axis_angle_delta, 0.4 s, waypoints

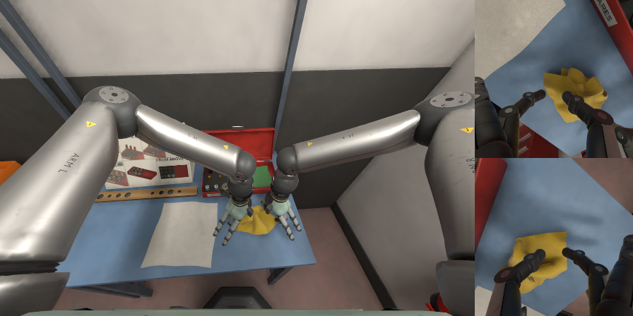R 424 -143 51, 0 0 -100, -73 -68 0, 26, tips 0 -23 145, 23 103 129, 0 21 147, -23 102 129. L 405 -8 65, 0 1 -100, 74 -67 0, 26, tips 0 22 145, 23 -103 129, 0 -21 146, -23 -103 129. Base. Head 0 45. Camera 137 -1 670, 70 0 -71, 0 -100 0

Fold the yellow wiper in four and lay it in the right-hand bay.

right position: -0.2 0.0 -1.6; rotation: -0.13 -0.27 -0.95 0.5; gripper: 2.6; thumb: 0.0 0.0 0.0; index: 0.0 -0.1 0.0; middle: 0.0 0.0 0.1; ring: 0.0 -0.1 0.1
left position: 0.0 -0.5 -2.5; rotation: 0.72 0.68 0.14 0.1; gripper: 2.6; thumb: 0.0 0.0 0.0; index: 0.0 0.1 0.1; middle: 0.0 -0.1 0.0; ring: 0.0 0.0 0.1
base: 0.0 -0.1 0.0
